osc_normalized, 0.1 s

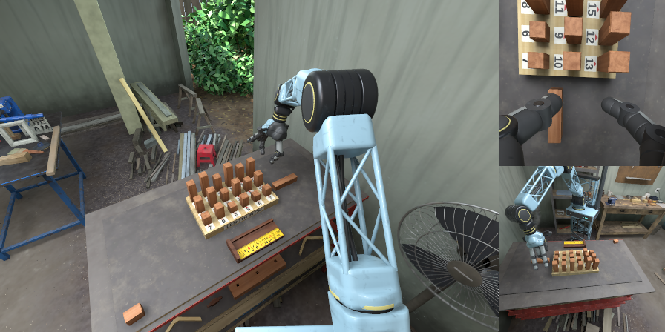R 834 103 193, -10 22 -97, 86 50 2, 49, tips 0 -37 176, 30 122 159, 0 35 178, -30 124 157. Base. Camera 25 202 823, 76 -1 -65, -2 -100 0

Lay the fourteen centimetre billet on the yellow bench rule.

[-0.030, -0.084, -0.044, -0.158, -0.087, -0.001, 0.35, 0.000, 0.000, 0.000, 0.000, 0.000, 0.000, 0.000, 0.000, 0.000, 0.000, 0.000, 0.000, 0.000, 0.000, 0.000]
